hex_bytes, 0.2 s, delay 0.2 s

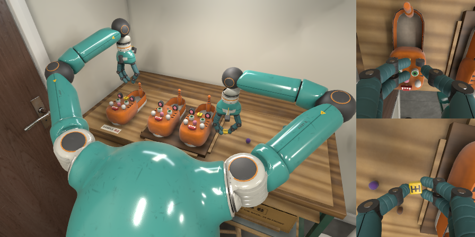R 174 592 662, 0 100 0, -98 0 19, 15, tips 0 -16 145, 12 15 146, -12 15 146. L -240 492 917, -1 100 0, 91 1 -41, 16, tips 0 17 146, 12 -16 147, -12 -16 146. Base. Camera 678, -2 62 78, 100 3 0

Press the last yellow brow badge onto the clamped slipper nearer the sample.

7BD9D06EF8017FAB22FEE800800800800800800800800800800800800800800800DFE800800800800800800800800800800800800
